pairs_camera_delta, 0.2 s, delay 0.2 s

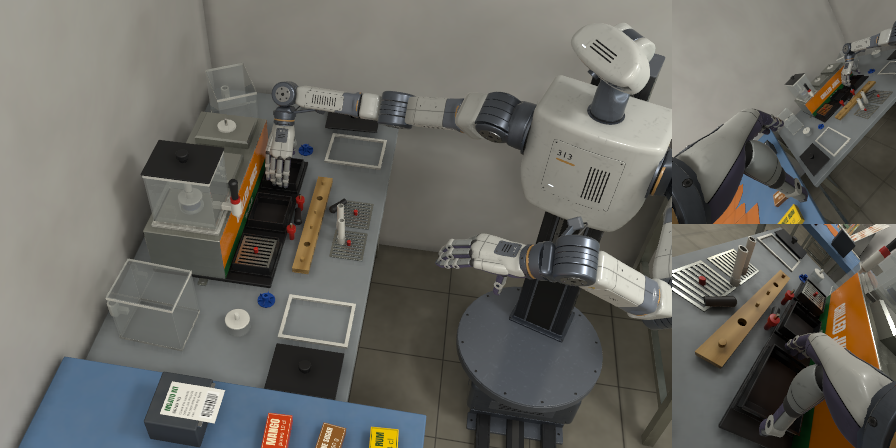R -140 -160 2169, 2 64 77, -17 76 -63, 96, tips 14 -21 118, 21 108 123, 5 104 126, -13 105 122, -28 109 99. L 255 88 1386, -32 51 80, 81 59 -5, 96, tips 15 12 123, 21 -106 124, 4 -106 125, -13 -107 122, -28 -104 102. Base. Camera 1527, 1 -68 -73

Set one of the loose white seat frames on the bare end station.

R: position x=+0 y=-20 z=-22 thumb thumb_x=+3 thumb_y=-1 thumb_z=+0 index index_x=+0 index_y=+7 index_z=-4 middle middle_x=-1 middle_y=+11 middle_z=-6 ring ring_x=+0 ring_y=+11 ring_z=-5 little little_x=+0 little_y=+3 little_z=-3 | L: position x=+1 y=+0 z=+0 | base forward=+0 left=+0 turn_left=+0.0
